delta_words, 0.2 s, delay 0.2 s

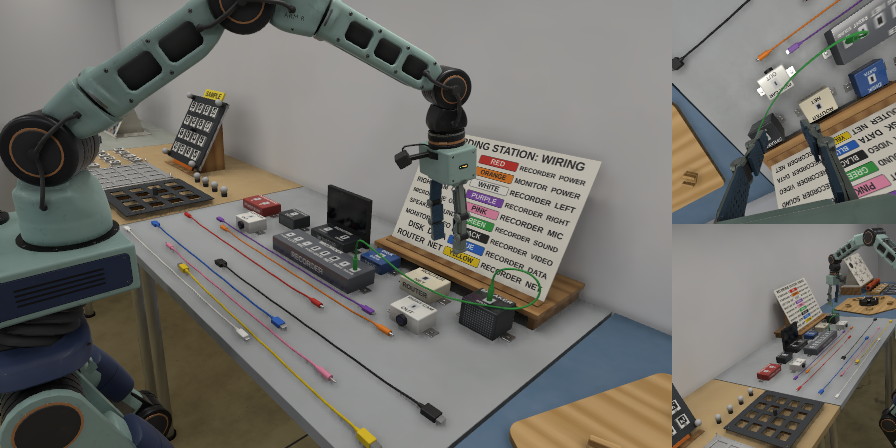R 227 352 838, 15 99 6, -39 1 92, 58. Base. Camera 533, 1 37 93, 100 -3 0

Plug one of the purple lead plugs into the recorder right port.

R left 42 down 7 away 7 tipnear 8 ccw 26 tipleft 12 open 2 B500500500
